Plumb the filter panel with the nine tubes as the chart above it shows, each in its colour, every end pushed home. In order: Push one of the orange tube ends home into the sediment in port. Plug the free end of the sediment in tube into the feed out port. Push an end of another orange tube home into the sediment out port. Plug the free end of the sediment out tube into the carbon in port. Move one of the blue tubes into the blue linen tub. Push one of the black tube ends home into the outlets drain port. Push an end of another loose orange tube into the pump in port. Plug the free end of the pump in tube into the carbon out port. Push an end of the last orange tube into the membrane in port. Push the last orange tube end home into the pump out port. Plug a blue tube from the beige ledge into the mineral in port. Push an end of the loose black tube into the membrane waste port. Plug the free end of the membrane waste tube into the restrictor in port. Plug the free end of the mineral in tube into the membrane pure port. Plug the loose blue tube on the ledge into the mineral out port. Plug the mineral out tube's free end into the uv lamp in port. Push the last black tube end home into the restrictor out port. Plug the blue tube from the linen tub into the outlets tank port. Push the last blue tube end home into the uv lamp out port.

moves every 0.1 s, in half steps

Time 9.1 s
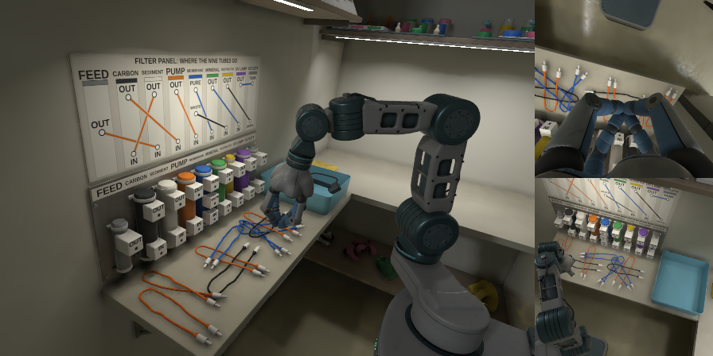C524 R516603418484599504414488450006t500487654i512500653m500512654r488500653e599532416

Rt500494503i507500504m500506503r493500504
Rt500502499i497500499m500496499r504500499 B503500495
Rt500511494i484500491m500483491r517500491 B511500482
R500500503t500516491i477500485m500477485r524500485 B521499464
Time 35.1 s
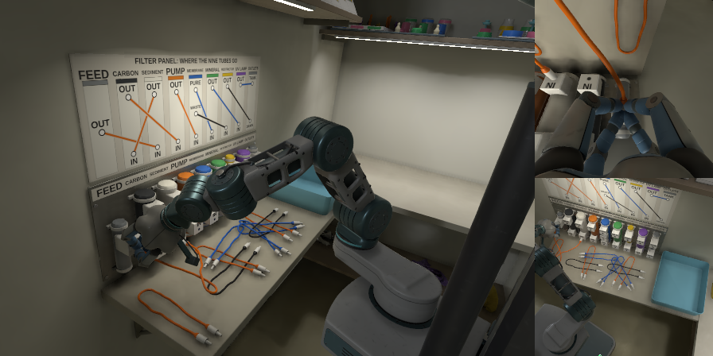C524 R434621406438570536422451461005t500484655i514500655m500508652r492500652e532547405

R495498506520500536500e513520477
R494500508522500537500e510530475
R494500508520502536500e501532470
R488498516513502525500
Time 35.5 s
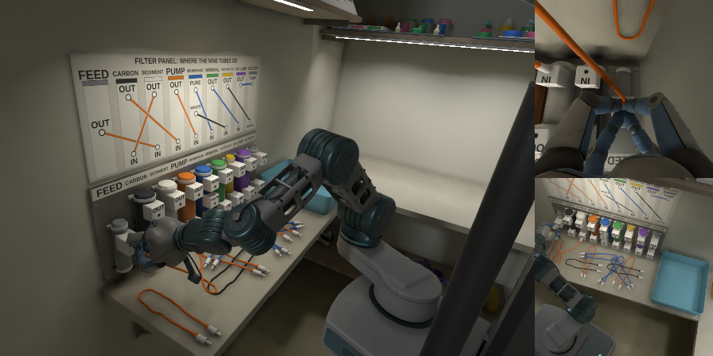C524 R434621405424549544435440453005t500484655i514500655m500508652r492500652e534552399

R480496522504502511500
R475494526498502499500
R474494528495502494500
R478494526493502492500
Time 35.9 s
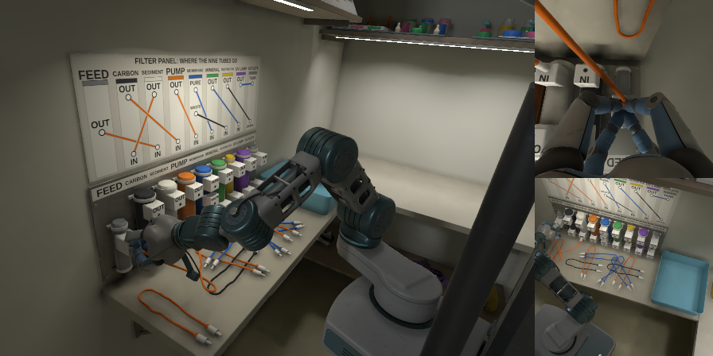C524 R433620406426553541433442455005t500484654i514500655m500508652r492500652e534552400

R480496522495502494500
hold
R481498521500504503500
hold
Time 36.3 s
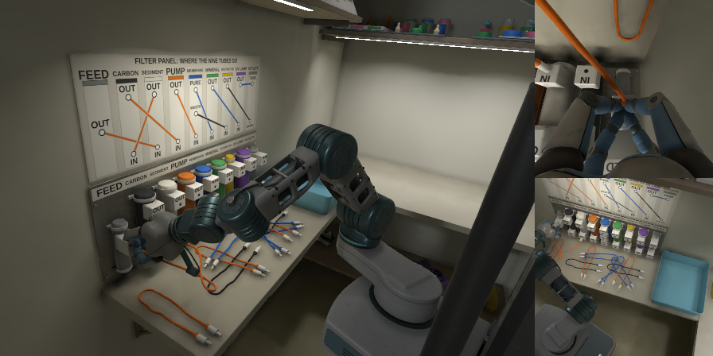C524 R433620406429557540430444456005t500484654i514500655m500508652r492500652e534550402

hold
R486500517502502504500
R490500513
R495500506500502503500
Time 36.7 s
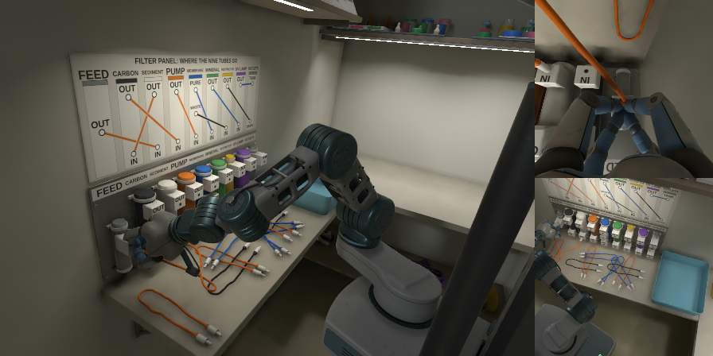C524 R433620406429557540430444456005t500484654i514500655m500508652r492500652e534550402

R502500501t500531478i457500459m500464465r536500465
R502500497500500500500t500523485i465500472m500472477r528500477
R505498496t500508497i487500492m500494496r506500496
R511492493t500496503i505500502m500512505r488500505
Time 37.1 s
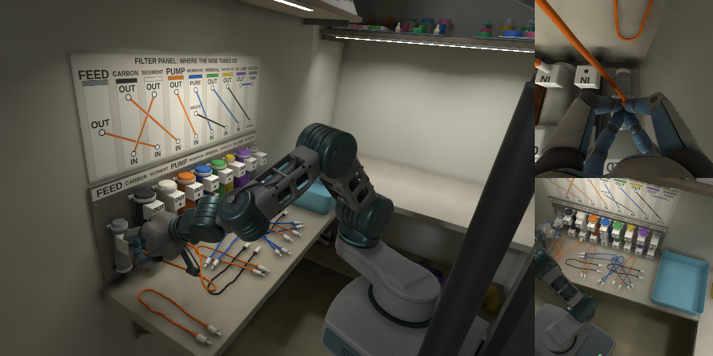C524 R433620406429557540430443456007t500483655i514500655m500510652r491500653e534550402

R517486488t500494503i508500502m500513505r487500505
R530480480504496495500t500493503i510500503
R540476475509490489500t500498501i503500502m500504502r497500502
R561482464517480475500t500509496i488500495m500489495r511500495
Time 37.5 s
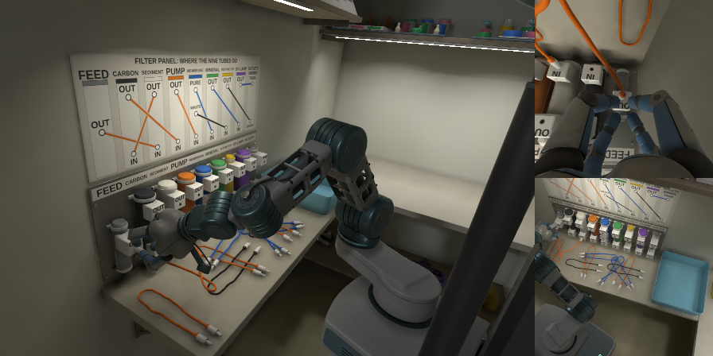C524 R440615401430560539430450450023t500478658i521500658m500520657r480500657e539547402

R579488450525468461500t500504500i496500500m500498501r502500501
R595494440534454450500t500513494i481500490m500482491r518500491
R602498435536446444500t500497501i503500502m500504502r497500502
R600500436533440445500t500497502i505500503m500505503r495500503
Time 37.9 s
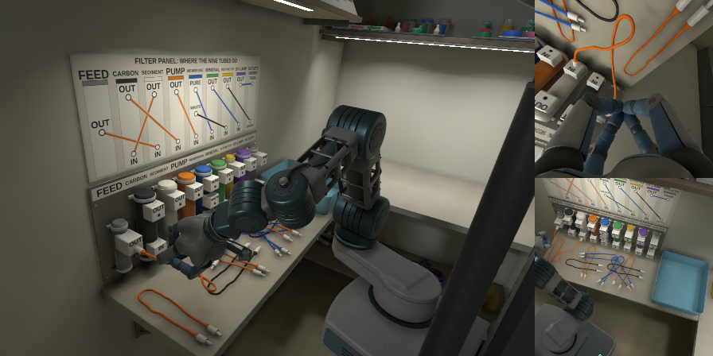C524 R461615388441574532442489420009t500485655i512500655m500513655r488500655e548540403

R591500439532436446500
R566498455529434446500i504500502r496500502
R539500469525430448500
R512500484521428450500r499500500
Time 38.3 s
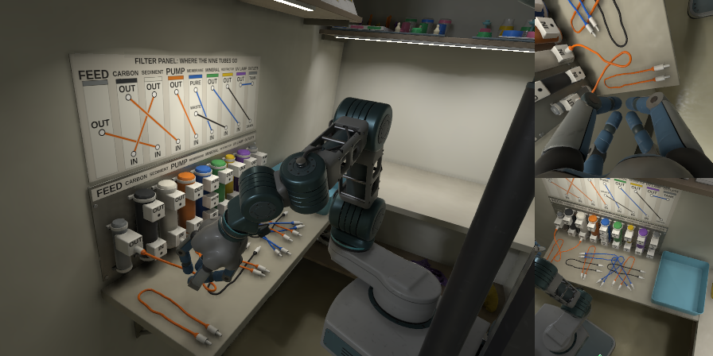C524 R473615380458588523489521403017t500482658i518500658m500518658r482500658e551536405

R501498493517426452500
R494498495513422454500
R492500497508420458500
R495502496502420461500
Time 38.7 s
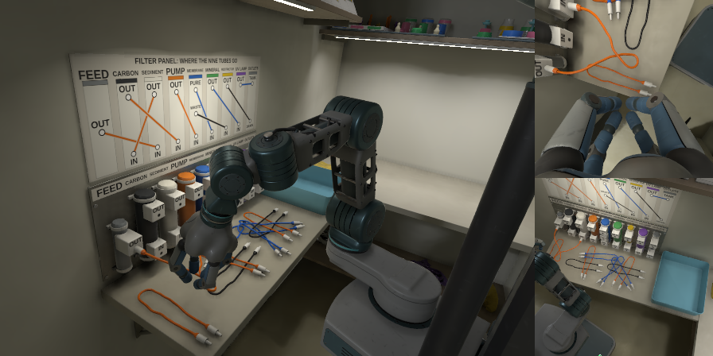C524 R473615378478597512550522417017t500482658i518500658m500518658r482500658e546536407

R498508496500418464500
R501526493496418466500
R505548491492418468500e457528510
R509566489486416472500
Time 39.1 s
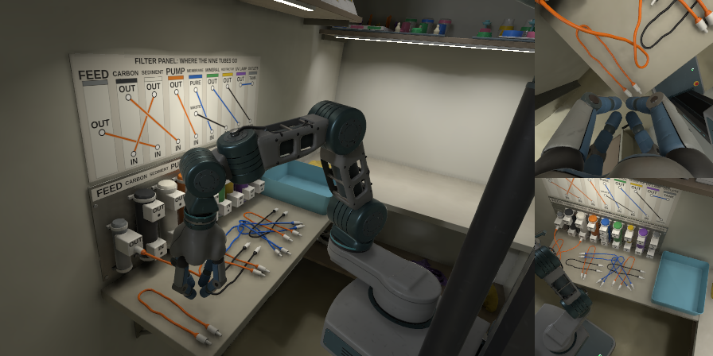C524 R474622376498600502592502461017t500482658i518500658m500518658r482500658e538539408

R514576488482418474500
R514578485478422476500
R512574484476428479500
R510556490478444486500
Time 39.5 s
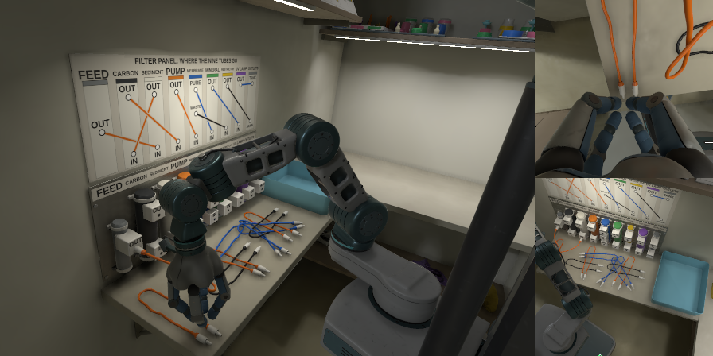C524 R477638373517598492597485517017t500482658i518500658m500518658r482500658e526547409

R508536493483464492500
R505518496491482495500
R501506498
hold
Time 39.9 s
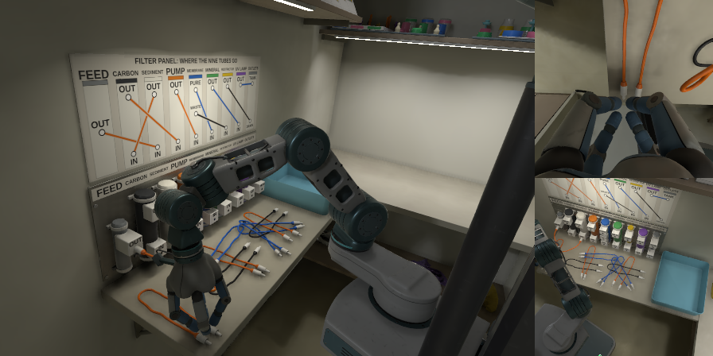C524 R478641372521597488594483530017t500482658i518500658m500518658r482500658e522550409

hold
hold
R497508500496500495500t500497500i503500500m500503500r497500500
R496518502494500488500
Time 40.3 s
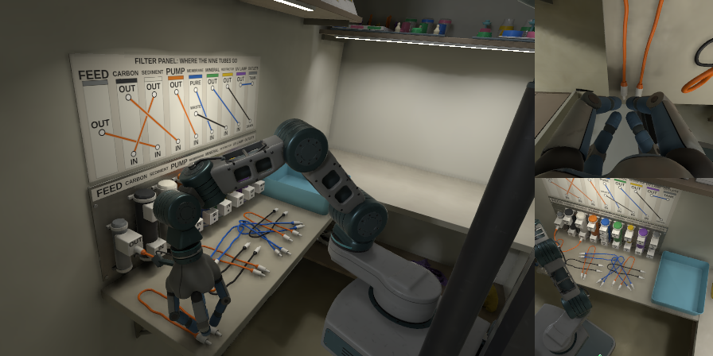C524 R478642372524596487594481530020t500481658i519500658m500519658r481500658e521551409

R492530504490500480500r498500500
R492538504487502477500
R493538502491502483500
R498534503495500491500
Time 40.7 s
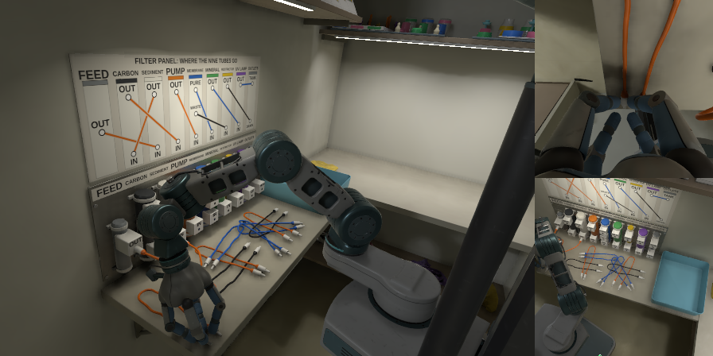C524 R477649373536591481591471531023t500479658i521500658m500521658r479500658e510558410

R499524502
R499514502498500499500
hold
hold
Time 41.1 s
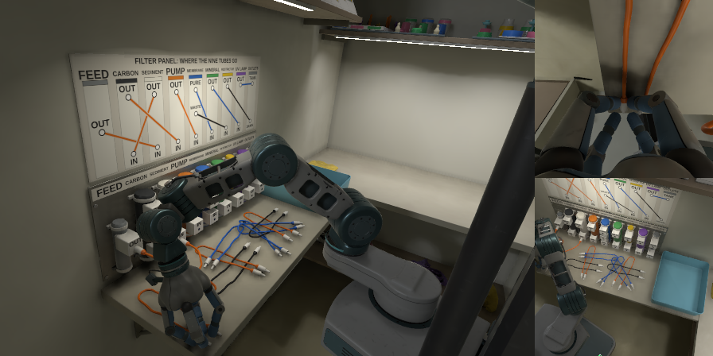C524 R476651373537591480590470531022t500480657i520500657m500521658r479500658e507560410

Rt500506497i491500496m500489495r510500495
Rt500520489i470500482m500468481r531500481
Rt500531478i455500463m500455462r545500462
Rt500533475i453500457m500460462r540500462
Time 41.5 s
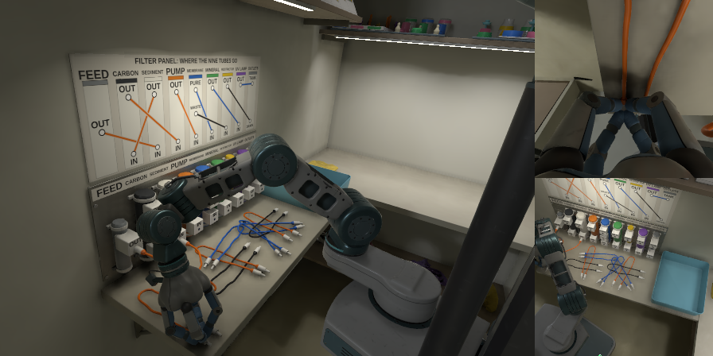C524 R476652373537591480590470531005t500484655i516500655m500508652r492500652e507560410

Rm500463464r537500464
Rt500530478i457500460r537500465
Rt500527481i460500465m500467470r534500470
Rt500530478i457500460m500463465r537500465
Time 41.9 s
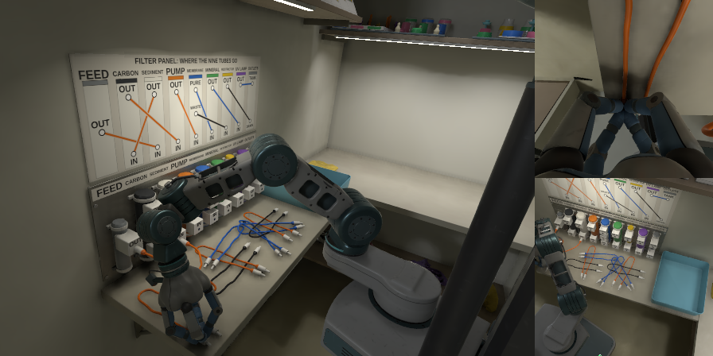C524 R476652373537591480590470531004t500485654i514500654m500508652r492500652e507560410

hold
hold
hold
hold
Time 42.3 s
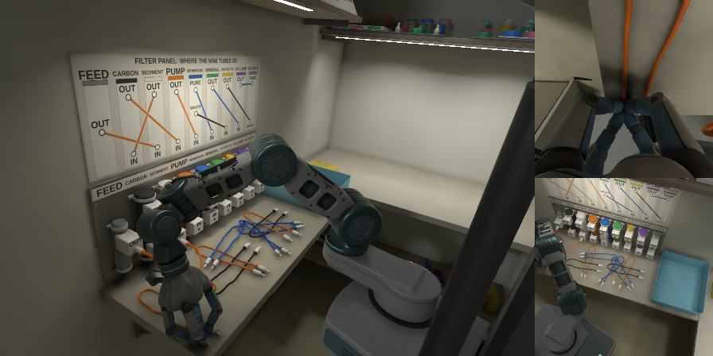C524 R476652373537591480590470531004t500485654i514500654m500508652r492500652e507560410

R501498498
R501490498
R502474501502504501500t500528480i459500463m500465468r535500468
R504460505503510502500t500524484i464500471m500471475r530500475
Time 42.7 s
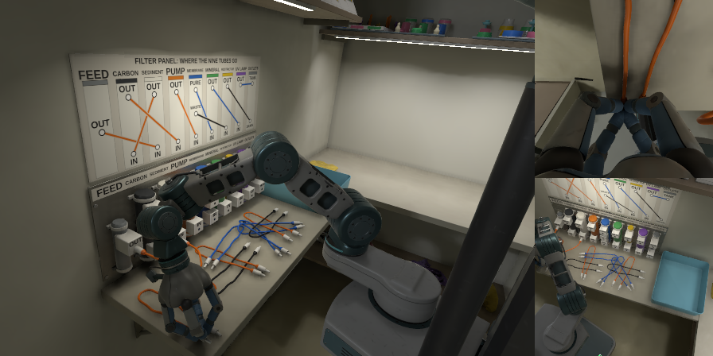C524 R477648373536591480591470529004t500485654i514500654m500508652r492500652e508559410

R509460512511524506500t500519489i470500479m500477483r524500483
R512468517518540509500t500514493i477500486m500483489r517500489
R517478524520554513500t500516491i475500483m500481487r519500487
R519486528521564516500t500520488i470500478m500476482r525500482
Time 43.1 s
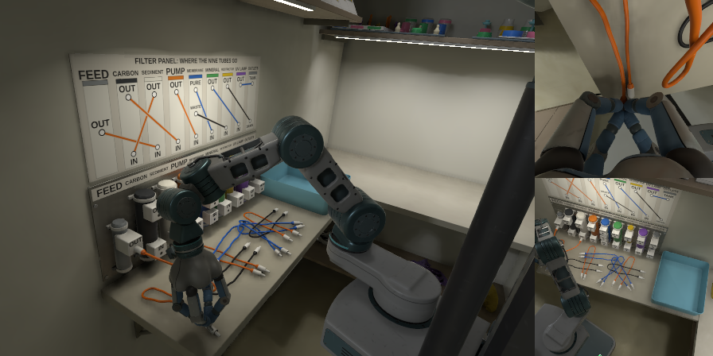C524 R479642377523596482597476495005t500485655i514500655m500509652r491500652e520550413

R521490529519568518500t500523485i465500473m500471477r529500477
R521492529518568519500t500526482i462500468m500467472r533500472
R521492529512570520500t500529479i458500462m500464466r536500466
R521492529508570522500t500531477i457500459m500463464r537500464
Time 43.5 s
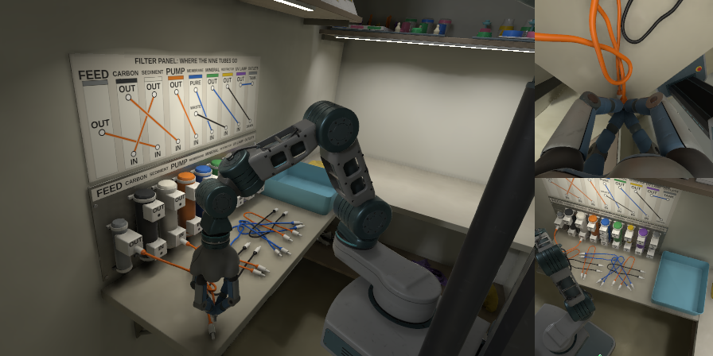C524 R483641383500599486583492445004t500485654i514500655m500508652r492500652e537541416

R519492528504570521500
R519492528501570521500
R517484533497570520500
R518472539491572518500
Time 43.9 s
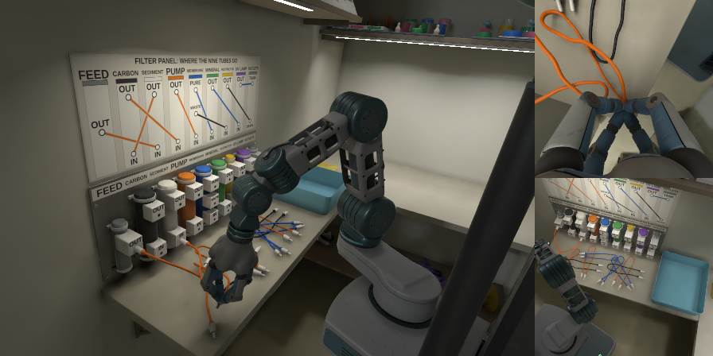C524 R486638390479597491545501411004t500485654i514500655m500508652r492500652e552535420

R516452551487574513500
R512436560483576509500
R510424566478578508500
R508420567477578507500
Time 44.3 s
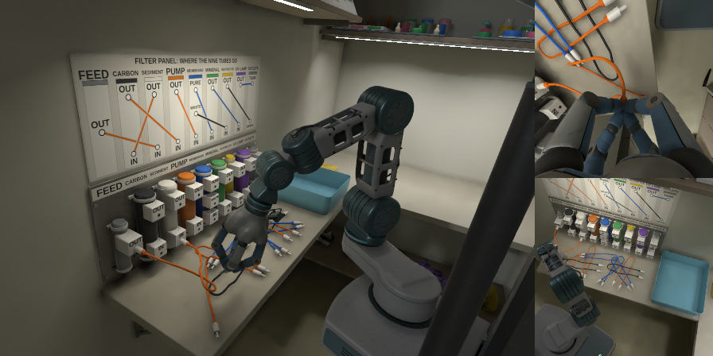C524 R488624403466594493491489401004t500485654i514500655m500508652r492500652e569532428

R500424568476574504500
R484432569479570504500
R458448571486566502500
R432462568493562499500
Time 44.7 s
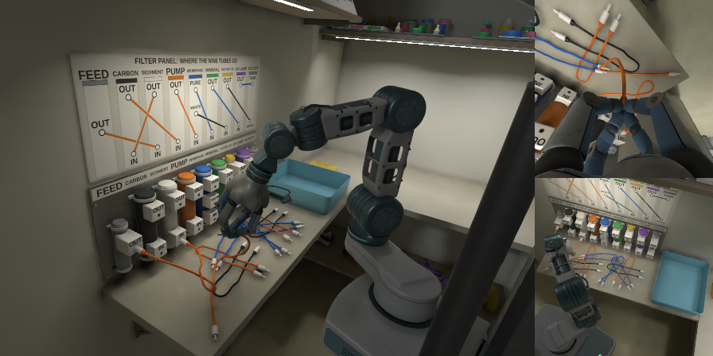C524 R483610418461592499444476420004t500485654i514500655m500508652r492500652e577531432

R413474567497564500500
R408482566499568502500
R420486554499566504500
R434490542498558506500
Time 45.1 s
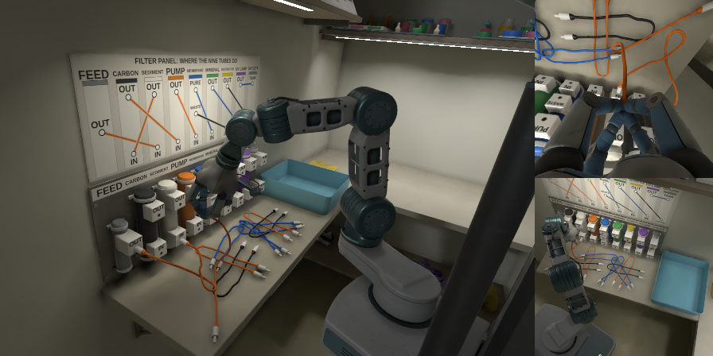C524 R465607431464592515414474455004t500485654i514500655m500508652r492500652e560533428

R451494530499542504500
R463498522499524504500
R473500515500510503500t500529479i459500462m500465467r535500467
R483500509t500524484i464500471m500470475r530500475
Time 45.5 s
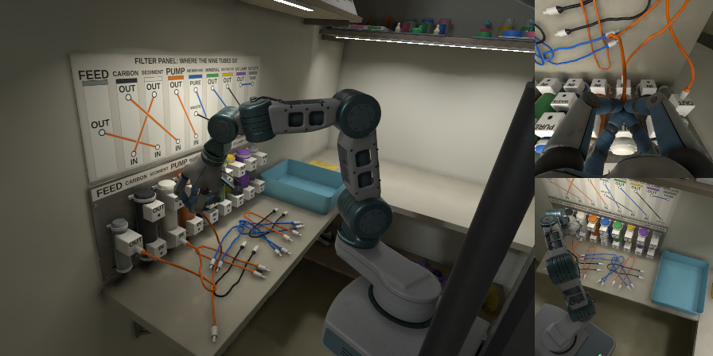C524 R458606436465592520409472470004t500485654i514500655m500508652r492500652e551534426

R491500505502500501500t500521487i468500476m500474480r526500480
R495500504
Rm500474479
hold
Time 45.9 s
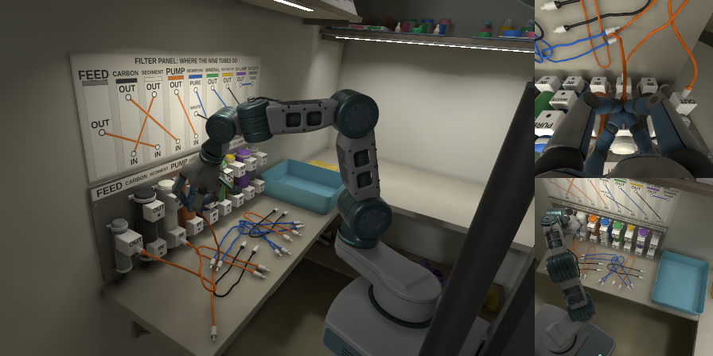C524 R457606437464591520409471470005t500485655i514500655m500508652r492500652e550535426

hold
hold
hold
hold
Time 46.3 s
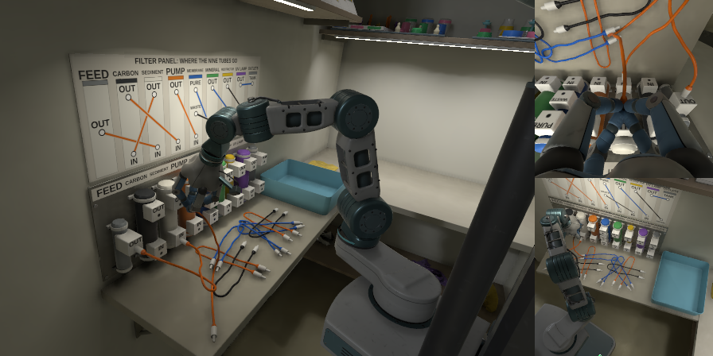C524 R457606437464591520409471470005t500485655i514500655m500508652r492500652e550535426

hold
hold
hold
hold
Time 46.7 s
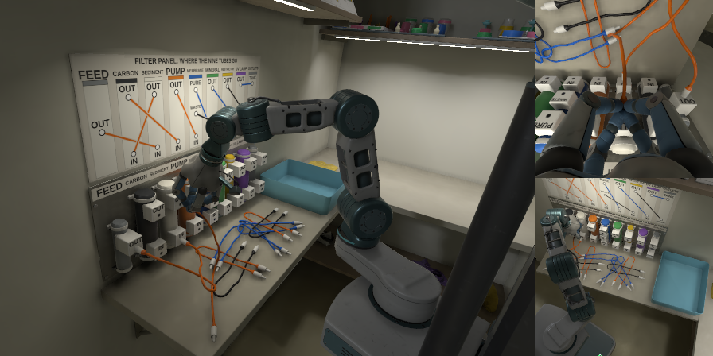C524 R457606437464591520409471470005t500485655i514500655m500508652r492500652e550535426

hold
hold
hold
hold
